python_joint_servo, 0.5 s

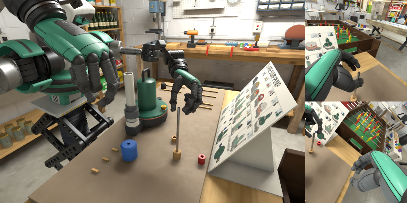R joints 100 68 -52 97 79 -92 20, 540 -354 1125, 0 0 -100, 100 8 0, 16, tips 15 32 124, 24 63 125, 6 62 125, -10 40 66, -22 39 59. L joints 96 18 -80 75 82 -33 53, 640 -146 1019, -7 -72 -69, -95 26 -18, 27, tips 15 -26 125, 23 -68 125, 6 -68 125, -10 -40 66, -22 -39 60. Torso joints 191. Base. Camera 757 -577 1254, -38 81 -43, 91 42 -3
right.servo_j([1.753, 1.187, -0.913, 1.689, 1.387, -1.614, 0.358])
right.gripper.move(0.016)
right.move_thumb(0.015, 0.032, 0.124)
right.move_index(0.024, 0.063, 0.125)
right.move_middle(0.006, 0.062, 0.125)
right.move_ring(-0.010, 0.040, 0.066)
right.move_little(-0.022, 0.039, 0.059)
left.servo_j([1.679, 0.317, -1.391, 1.304, 1.430, -0.582, 0.926])
left.gripper.move(0.027)
left.move_thumb(0.015, -0.026, 0.125)
left.move_index(0.023, -0.068, 0.125)
left.move_middle(0.006, -0.068, 0.125)
left.move_ring(-0.010, -0.040, 0.066)
left.move_little(-0.022, -0.039, 0.060)
torso.move(0.191)
base.move(0.000, 0.000, 0.000)

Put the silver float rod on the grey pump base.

right.move_index(0.023, 0.063, 0.126)
right.move_little(-0.021, 0.040, 0.058)
left.servo_j([1.655, 0.318, -1.397, 1.305, 1.413, -0.562, 0.924])
left.gripper.move(0.026)
left.move_thumb(0.015, -0.028, 0.125)
left.move_index(0.023, -0.067, 0.125)
left.move_middle(0.006, -0.066, 0.125)
left.move_ring(-0.010, -0.040, 0.067)
left.move_little(-0.021, -0.039, 0.060)
